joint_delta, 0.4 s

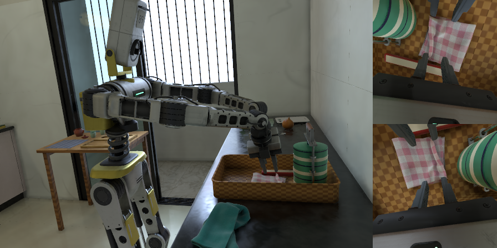R joints 82 12 -99 48 99 -60 -57, 620 -63 86, 18 27 -95, 98 -3 18, 28. L joints 80 8 -93 46 92 -61 -57, 620 30 87, 20 -28 -94, -98 2 -22, 29. Torso joints 484. Base. Camera 622 -1100 495, -27 94 -21, 96 26 -9

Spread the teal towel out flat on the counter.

R512506513495523448485500 L492475483479483488525478 B500500500
